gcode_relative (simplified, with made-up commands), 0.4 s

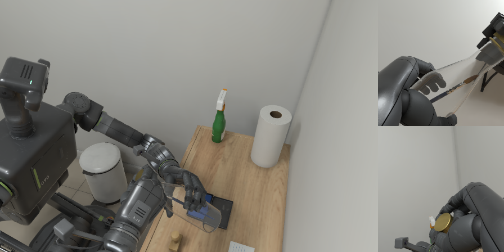R 515 -82 1159, -40 83 -39, 52 56 65, 4, tips 17 34 123, 16 60 124, 6 46 64, -9 40 59, -21 40 54. L 607 -88 1072, 29 -95 -12, -71 -13 -69, 45, tips 16 -17 124, 22 -76 125, 5 -77 124, -13 -80 121, -27 -91 109. Camera 744 -426 1666, -23 71 -67, 95 31 0

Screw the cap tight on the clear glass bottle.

T1 G91 G1 X3.1 Y1.3 Z3.0 A11.4 B4.9 C-12.3 S0.0
T1 M100 (index) -0.3 0.3 1.1
T1 M100 (middle) 0.1 0.7 -1.2
T1 M100 (ring) -0.9 1.7 -3.0
T1 M100 (little) -0.3 1.4 -3.0
T2 G91 G1 X0.0 Y0.1 Z0.0 A0.0 B0.0 C0.0 S29.6
